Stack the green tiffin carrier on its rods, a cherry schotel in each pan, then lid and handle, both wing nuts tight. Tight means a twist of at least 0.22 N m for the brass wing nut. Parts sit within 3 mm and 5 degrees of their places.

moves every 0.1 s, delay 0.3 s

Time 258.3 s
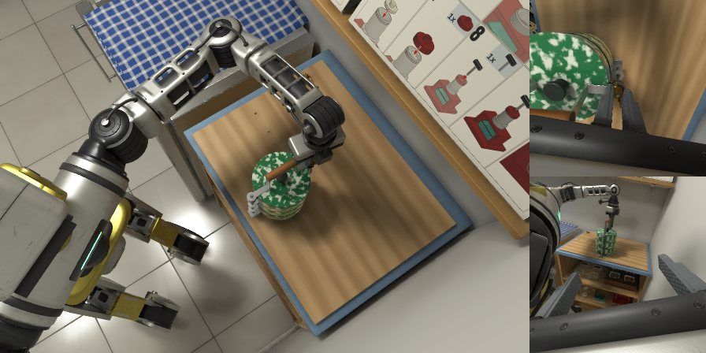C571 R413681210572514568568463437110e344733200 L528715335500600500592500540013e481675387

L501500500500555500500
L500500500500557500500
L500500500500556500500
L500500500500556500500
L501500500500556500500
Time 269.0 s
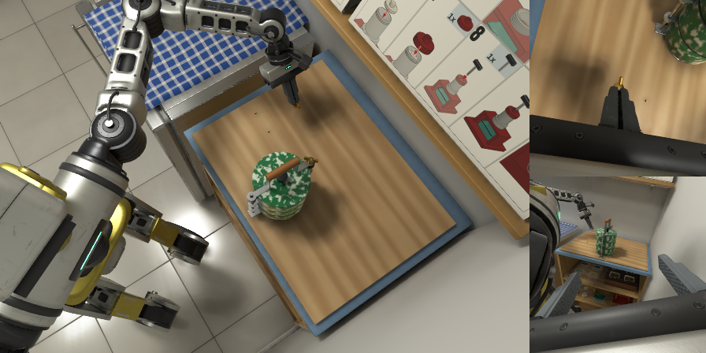C571 R414681210572514568568463437110e344732200 L520731380527587459416501446002e434679409

L483479454500508501500
L483479454500507500500e511502500
L483480454499507500500e515503499
L483480454499506500500e519502498
L484481457499505500500
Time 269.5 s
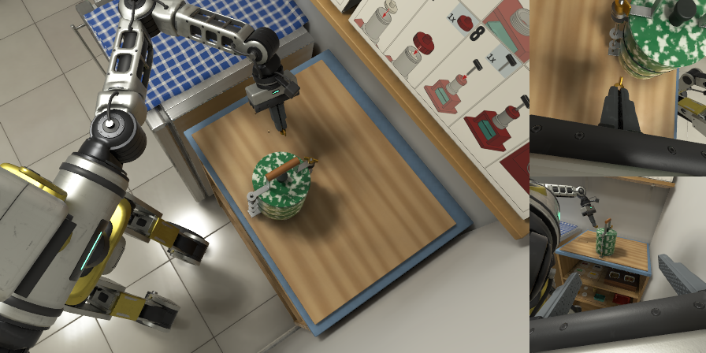C571 R414681210572514568568463437110e344733200 L511719355521587455409500458002e434678409

L486482461500504500500
L489486469500503500500
L492491478499502500500
L496495489
L499498497500501500500
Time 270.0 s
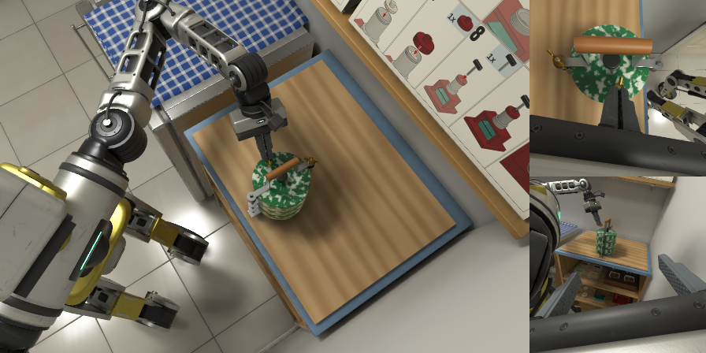C571 R414681210572514568568463437110e344732200 L502709332517587454405501467002e444679407

hold
hold
L496501493
L491502486500499501500
L487504479500498500500
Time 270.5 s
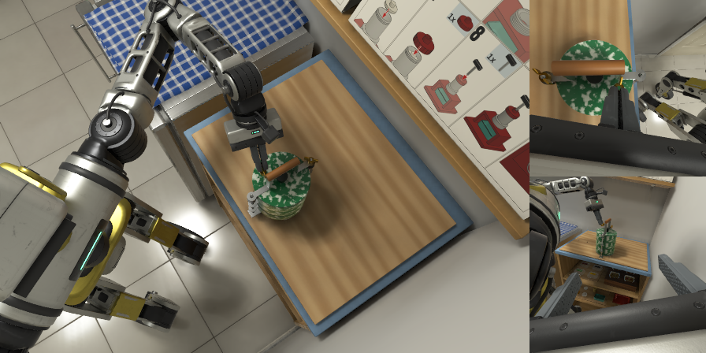C571 R414681210572514568568463437110e344732200 L500706326516587453405501470002e448678406

L485505475499498500500
L488508480
L493511489
L497508496
hold
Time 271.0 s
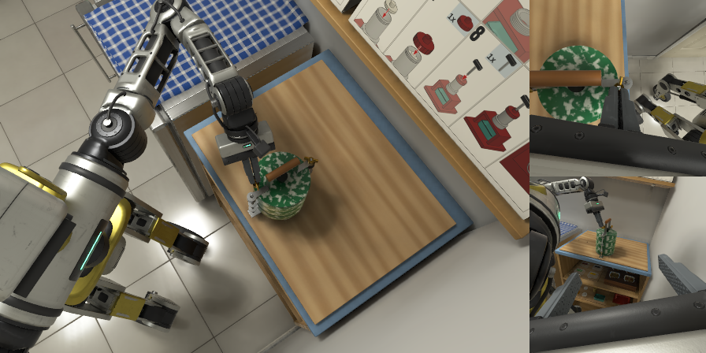C571 R414681210572514568568463437110e344732200 L495708318516587453405500467002e452678405

hold
hold
L500500500500499500500
L500501499
L500502499
L500504500
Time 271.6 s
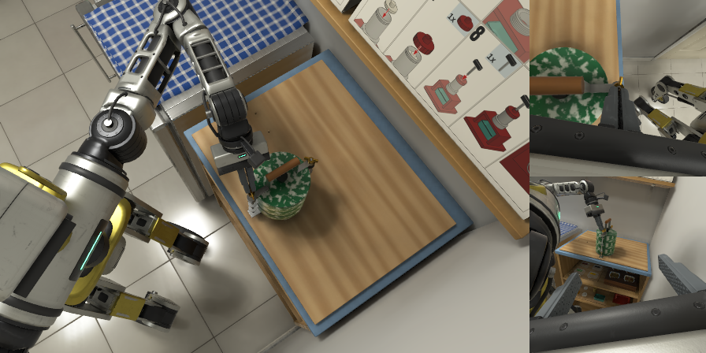C571 R414681210572514568568463437110e344732200 L493711315516587453406500467002e453678405

L500504500
L500500500
hold
hold
hold
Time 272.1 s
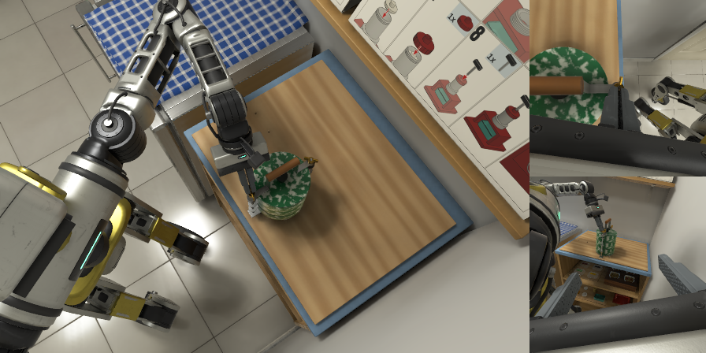C571 R413681210572514568568463437110e344732200 L493711315517586453406500466002e453678405

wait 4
L499501500
L499502500
L500503500
hold
hold
L500502500
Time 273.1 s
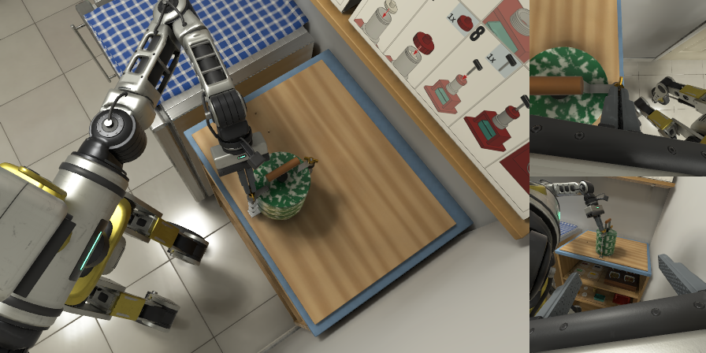C571 R414681210572514568568463437110e344732200 L493711315517586453406500466002e453678405

L499502500
hold
L500502501
hold
L501502500
hold
L501502499
hold
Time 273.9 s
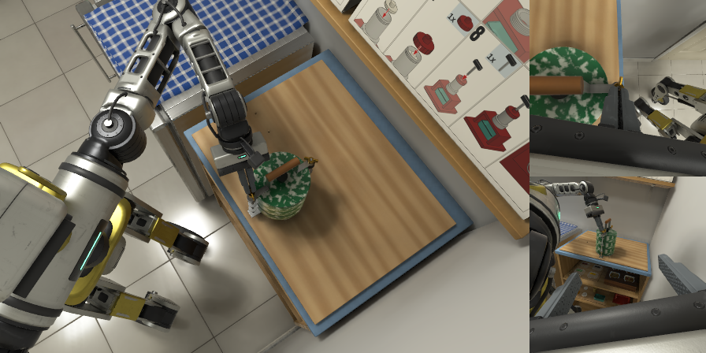C571 R413681210572514568568463437110e344732200 L493711315517586452406500467002e453678405

L500502498
hold
L499502498
hold
L498502499
hold
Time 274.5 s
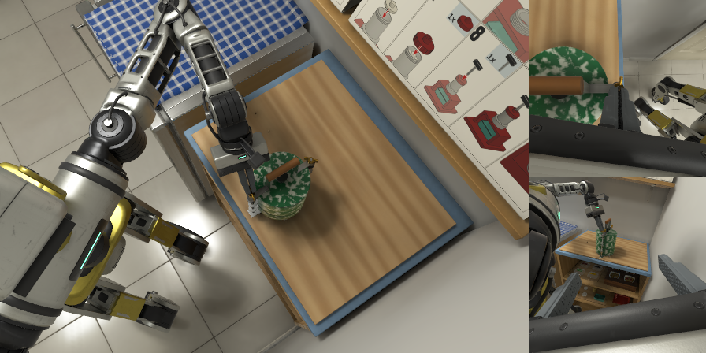C571 R413681211572514568568463437110e344732200 L493711315517587453406500466002e453678405

L498502500
L498502501
hold
L499502502
L501502502
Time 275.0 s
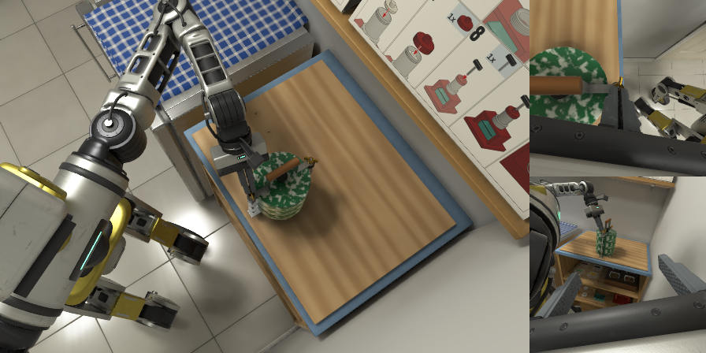C571 R414681210572514568568463437110e344732200 L493711315517586453406500466002e453678405

hold
L500501499
hold
L500502499
hold
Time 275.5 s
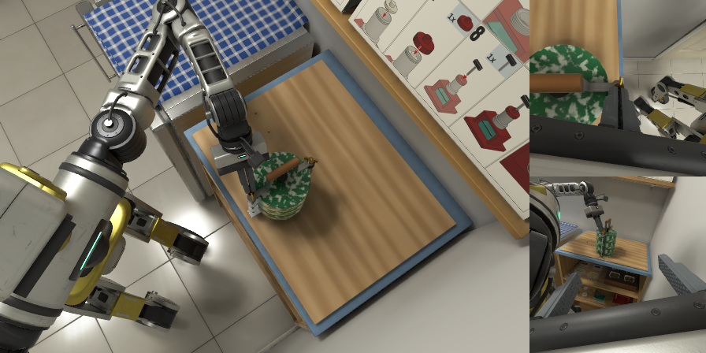C571 R413681210572514568568463437110e344732200 L493712316516587453406500467002e452678405

L500502500
L500502500
hold
L500503500
hold
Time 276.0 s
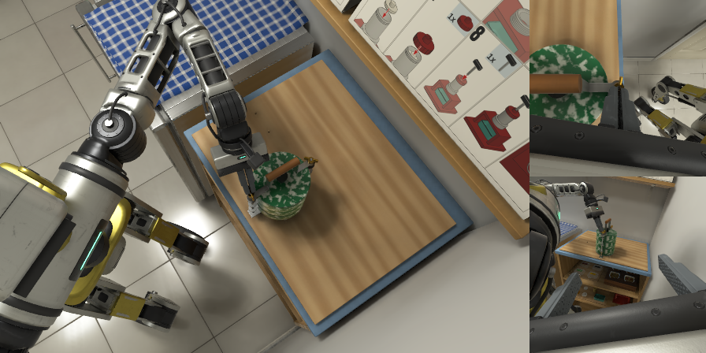C571 R413681210572514568568463437110e344732200 L493713315517587453406500467002e452678405

hold
L500502500
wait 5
L499502500
L499501501
L500502501
L501502501
L502502501
L502502500
L502502499
hold
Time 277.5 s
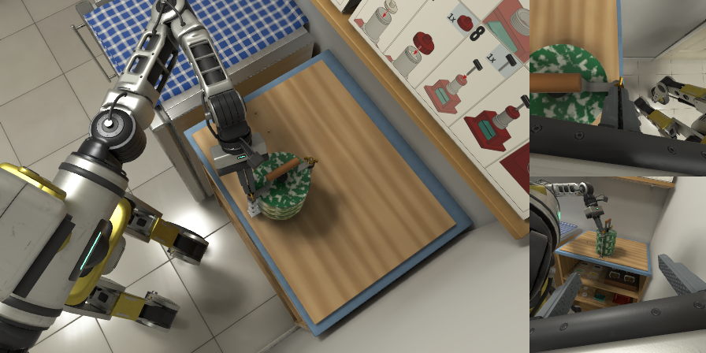C571 R413681210572514568568463437110e344732200 L493713315517586452406500467002e452678405

L501502498
L500501497
hold
L499502498
hold
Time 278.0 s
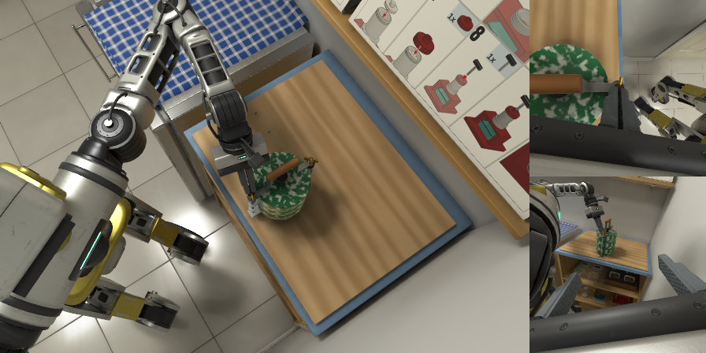C571 R413681211572514568568463437110e344732200 L493713315516587453406500467002e453678405

L498502499
L497502500
hold
L498502501
L497502502
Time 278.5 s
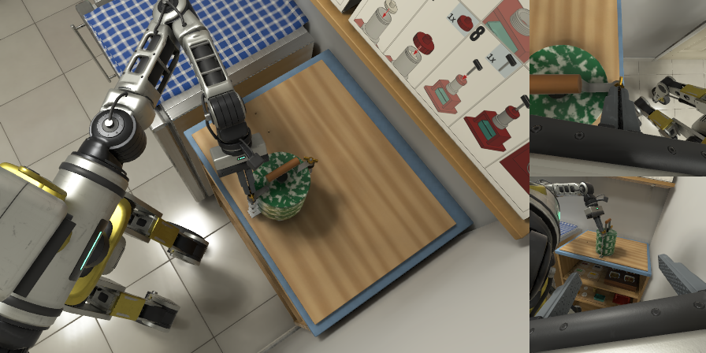C571 R414681210572514568568463437110e344732200 L493713315517587453406500466002e453678405

L498502503
L499502503
L500502503
L501502503
L503502503
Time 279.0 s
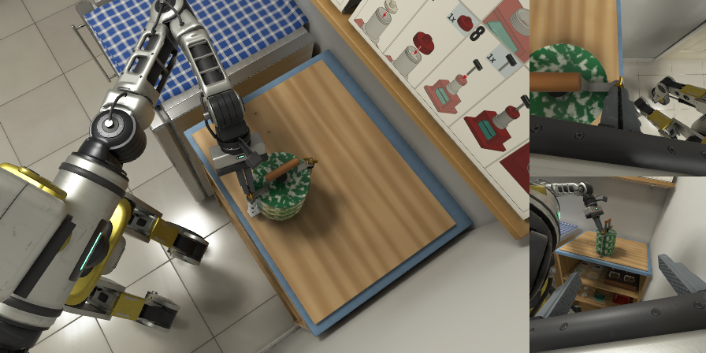C571 R413681210572514568568463437110e344732200 L492713315517586452406500467002e451678405

L504502503
hold
L504503502
L504502501
L504502501501500499500
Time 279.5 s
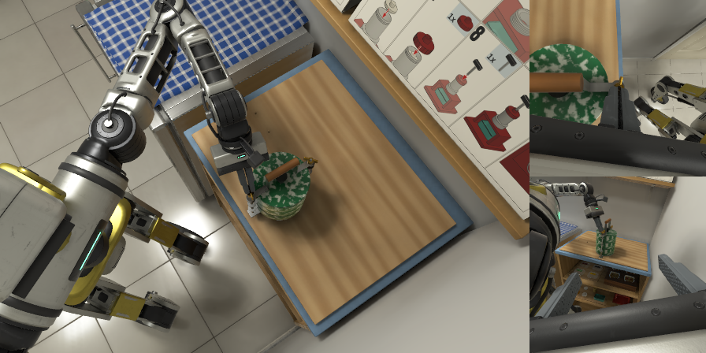C571 R413681210572514568568463437110e344732200 L493713316516586452405499467002e451678405

L503502500501501499500
L501502500501501499500
L500502500500502500500
L499502500500502500500
hold
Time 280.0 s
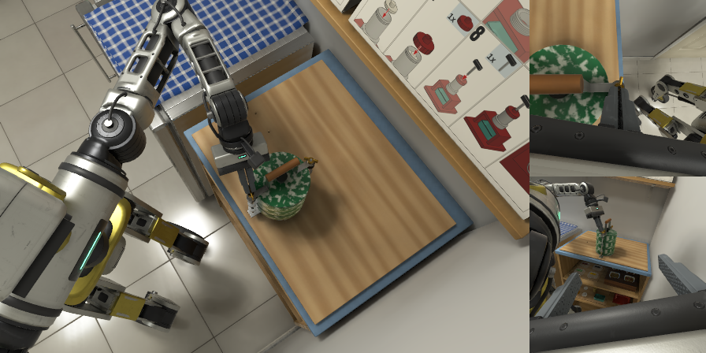C571 R413681210572514568568463437110e344732200 L493713316515587452405500469002e452678405

L498502500500501500500
hold
L499502500
L500502499
L501502498
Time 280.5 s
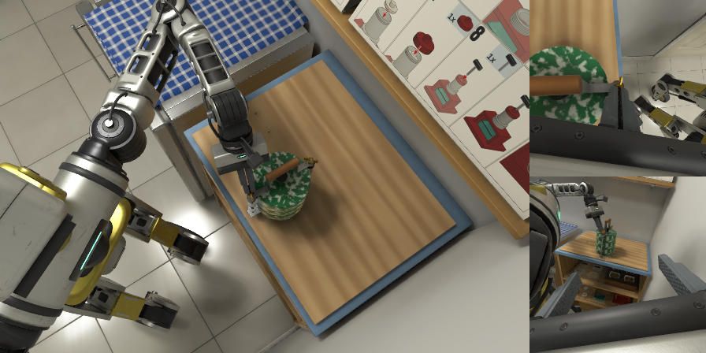C571 R414681210572514568568463437110e344732200 L493713316515586452404500471002e452678405

hold
L500502498
L500502497
L500502496
L500502496
L499502496
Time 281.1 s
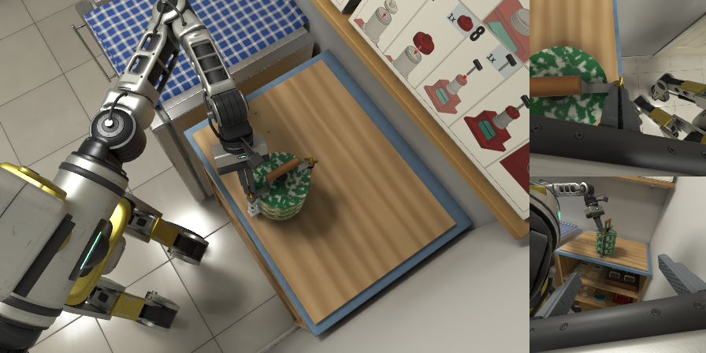C571 R413681211572514568568463437110e344732200 L493713315515586452404500471002e452678405

L498502497
L497502498
L496502498
hold
L495502499
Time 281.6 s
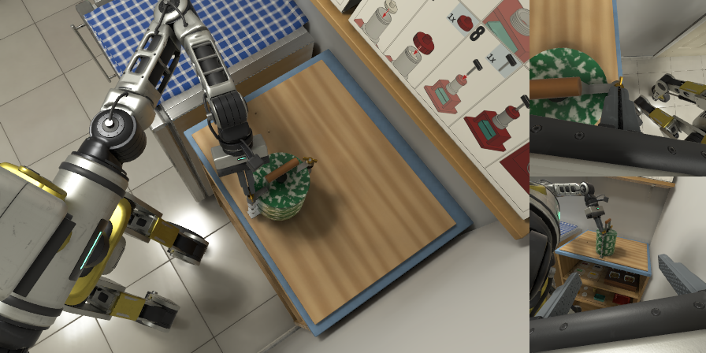C571 R414681211572514568568463437110e344732200 L493713315515586452404501471002e453678405

L500500500500500500500
hold
hold
hold
hold
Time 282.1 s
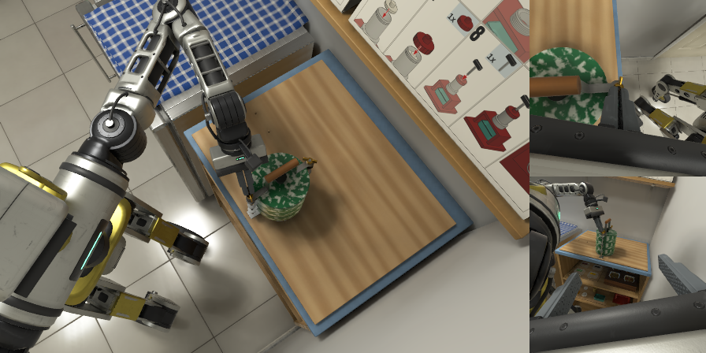C571 R413681210572514568568463437110e344732200 L492713315516586452404501470002e453678405

L500500500500500500539
hold
hold
hold
L500500499501500501500
L500500498509500504500
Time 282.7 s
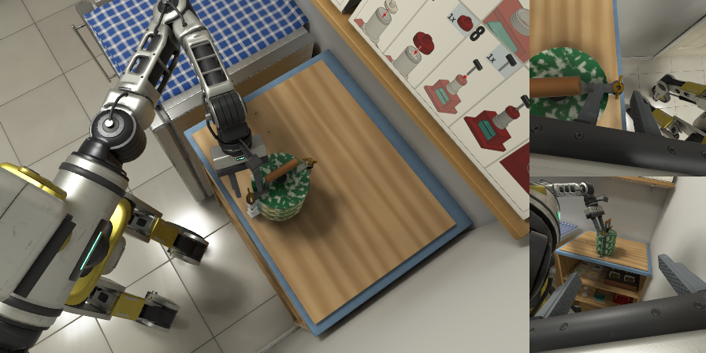C571 R414681210572514568568463437110e344732200 L492713315516586452404501470041e453678405

L501499497519499507500
L502500496525496508500
L502501497526491509500
L501501498522481510500
L501501498517472509500
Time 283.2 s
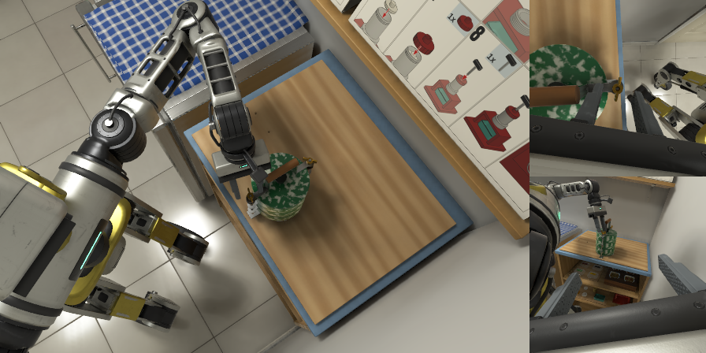C571 R414681211572514568568463437110e344732200 L493712314510594469405499469041e464678400

L500500499510466505500
L500500500503463502500e504494494
L500500501500461500500
L500499500500459500500
L500500500500457500500
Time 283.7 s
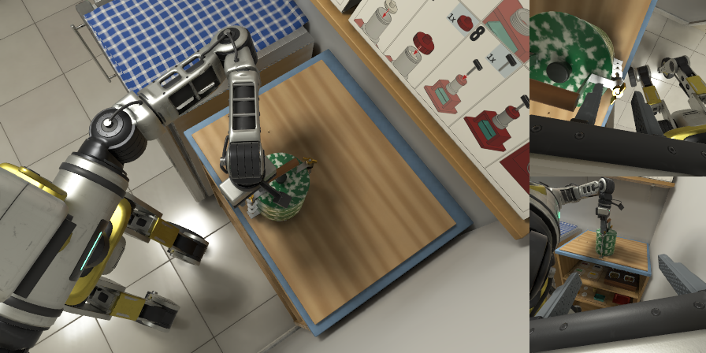C571 R414681210572514568568463437110e344732200 L493713313500600500428500431041e485676382

L500500500500456500500
L500500500500456500500
L500500500500456500500
L500501500500456500500
L500501500500457500500e499497501
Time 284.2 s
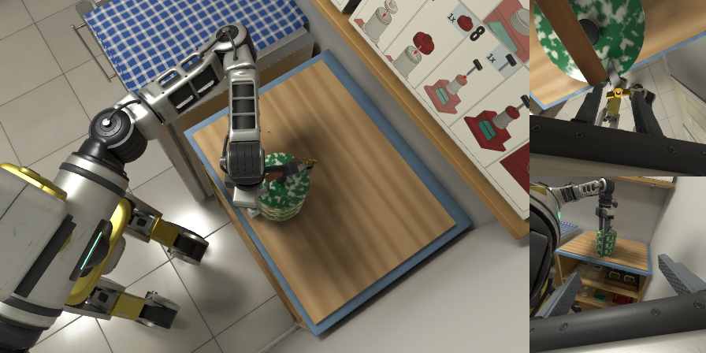C571 R414681210572514568568463437110e344732200 L493713313500600500497500400041e485675382

L500501500500458500500
L500501500500459500500
L500501500500461500500
L500501500500463500500
L500502500500466500500
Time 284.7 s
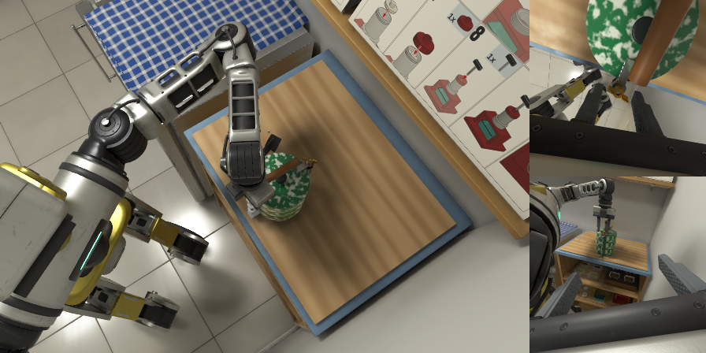C571 R414681210572514568568463437110e344732200 L493713313500600500569500428041e485674383

L500502500500471500500
L500502500500482500500
hold
hold
hold
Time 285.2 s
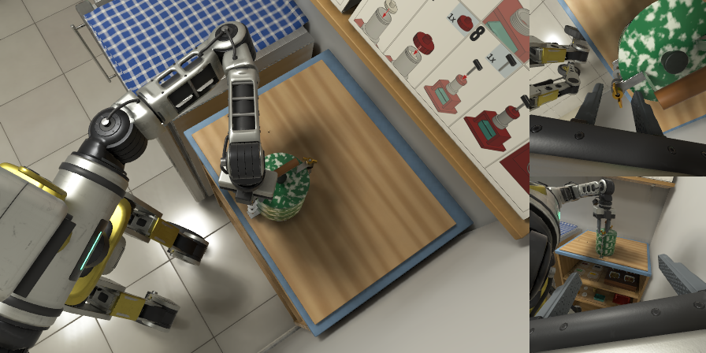C571 R414681210572514568568463437110e344732200 L493714313500600500598500481041e485674383

L500500500500500500460
L500500500500500500460
L500500500500500500473
hold
L500500500500512500500e499497501
L500500500500533500500
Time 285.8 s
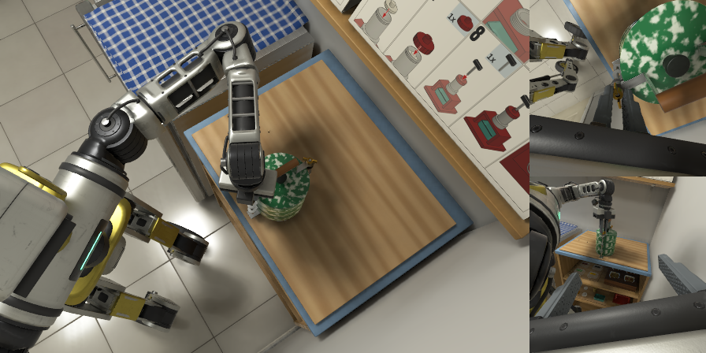C571 R414681210572514568568463437110e344732200 L493714313500600500599500483013e485674383

L500500500500547500500
L500500500500552500500
L499500500500553500500
L499500500500553500500
L499500500500553500500e500500500
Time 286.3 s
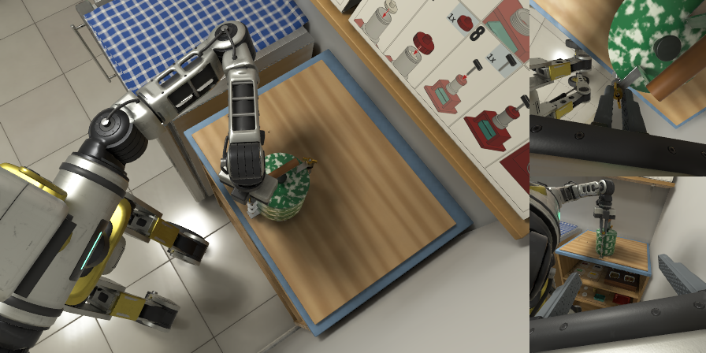C571 R414681210572514568568463437110e344733200 L493714313500600500584500446013e484674383

L499500500500553500500
L499500500500553500500
L499500501500553500500
L499500501500553500500
L499500501500553500500e500501499
